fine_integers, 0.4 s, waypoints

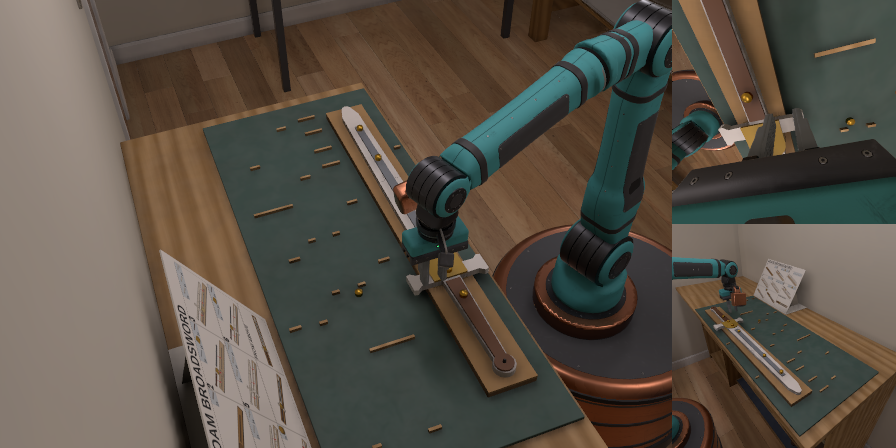R 550 272 92, 0 0 -100, 98 19 0, 25. Base. Camera 812 1183 1167, -7 -71 -70, -99 15 -5
55011,27195,9195,-19924,-24228,-14,2534,0,0,0

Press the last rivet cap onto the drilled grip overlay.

67855,22286,8107,-19953,-24246,3,3534,3,1,0
